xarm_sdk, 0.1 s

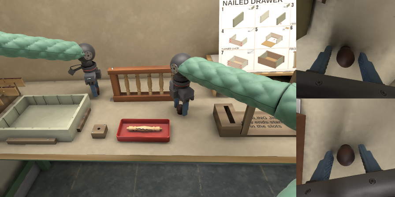R 808 -213 823, 0 0 -100, -77 -63 0, 52. L 887 228 822, 0 0 -100, 94 33 0, 54. Camera 155 -271 1360, 77 24 -59, 24 -97 -7
right.set_servo_cartesian([807.6, -212.7, 822.6, 179.9, 0.1, -50.6])
right.set_gripper_position(405)
left.set_servo_cartesian([886.6, 227.6, 821.8, 179.9, 0.1, 109.1])
left.set_gripper_position(421)

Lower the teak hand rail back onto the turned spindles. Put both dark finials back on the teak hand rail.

right.set_servo_cartesian([807.3, -212.4, 820.4, 180.0, 0.1, -50.6])
left.set_servo_cartesian([886.6, 227.4, 819.2, 179.8, 0.1, 109.1])
